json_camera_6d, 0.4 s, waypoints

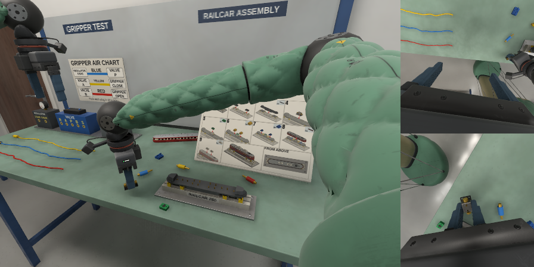R -215 149 571, 3 92 40, -47 -34 82, 20. L -457 -116 564, 3 92 40, 89 15 -42, 110. Base. Camera 405, -3 -92 -40
{"right": {"position": [-0.215, 0.149, 0.571], "rotation": [-0.883, 0.213, -0.419, -0.469, -0.340, 0.815], "gripper": 0.020}, "left": {"position": [-0.457, -0.116, 0.564], "rotation": [0.448, -0.367, 0.815, 0.894, 0.155, -0.422], "gripper": 0.110}, "base": [0.000, 0.000, 0.000]}

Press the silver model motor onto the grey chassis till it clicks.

{"right": {"position": [-0.216, 0.139, 0.566], "rotation": [-0.883, 0.212, -0.419, -0.468, -0.339, 0.816], "gripper": 0.010}, "left": {"position": [-0.457, -0.116, 0.564], "rotation": [0.448, -0.368, 0.815, 0.894, 0.156, -0.421], "gripper": 0.110}, "base": [0.000, 0.000, 0.000]}
